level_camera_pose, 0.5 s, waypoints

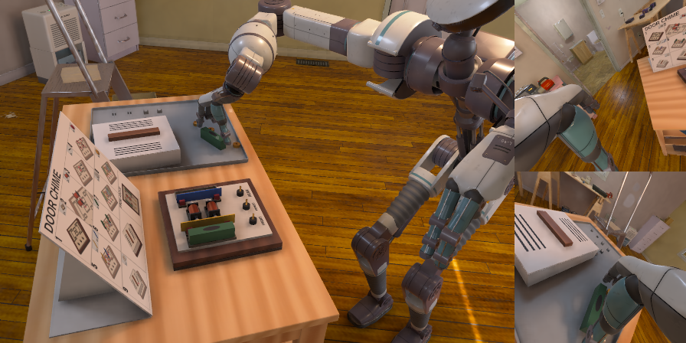R -109 684 1199, 0 100 1, -68 0 73, 84, tips 22 -13 152, 22 127 154, 9 55 93. L 324 438 493, 0 100 0, 72 0 70, 119, tips 22 14 152, 30 -130 154, 6 -130 154. Base. Camera 732, 3 57 82, 100 -5 0
R473671550500600501432500573084t500500500i500500500m500500500 L581609373500600500572500570119t500500500i500500500m500500500 B500500500

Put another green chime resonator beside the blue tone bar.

R473673550500600500432500573084i500502499m500500499
